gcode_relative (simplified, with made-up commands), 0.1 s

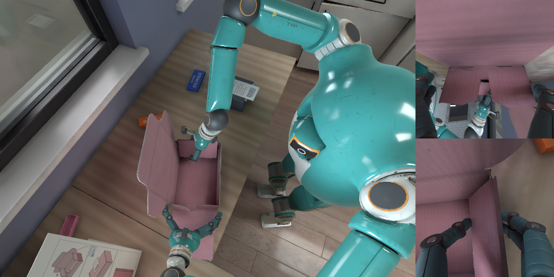R 493 -37 30, 40 0 -92, -12 -99 -5, 42, tips 0 -31 145, 12 28 146, -12 29 146. L 488 193 41, -14 -83 -54, 98 -19 4, 126, tips 0 91 135, 12 -90 136, -12 -90 136. Base. Camera 406 337 824, 3 -47 -88, -100 1 -4

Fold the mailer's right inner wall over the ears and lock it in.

T1 G91 G1 X0.0 Y0.0 Z0.0 A0.0 B0.0 C0.0 S26.9
T2 G91 G1 X-0.2 Y-0.5 Z0.3
